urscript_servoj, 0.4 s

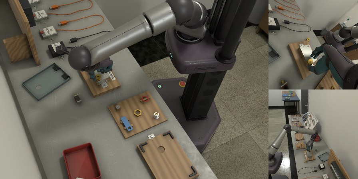R joints -54 51 -41 64 9 105 143, 492 216 73, 0 0 -100, -59 -81 0, 30, tips 15 24 124, 24 69 125, 7 69 125, -9 40 64, -21 39 59. Torso joints 591. Base. Camera 526 983 1013, -14 -58 -80, -99 16 6
servoj([-0.9386, 0.8833, -0.7096, 1.1182, 0.1611, 1.8356, 2.4904])
rq_move(175)
set_thumb([0.015, 0.024, 0.124])
set_index([0.024, 0.069, 0.125])
set_middle([0.007, 0.069, 0.125])
set_ring([-0.009, 0.040, 0.064])
set_little([-0.021, 0.039, 0.059])
set_torso([0.591])
set_base([0.000, 0.000, 0.0000])

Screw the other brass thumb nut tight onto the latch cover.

servoj([-1.1295, 0.6484, -0.6552, 1.4671, -0.2456, 1.3290, 1.9238])
rq_move(165)
set_thumb([0.015, 0.022, 0.124])
set_index([0.024, 0.071, 0.125])
set_middle([0.006, 0.071, 0.125])
set_ring([-0.010, 0.040, 0.066])
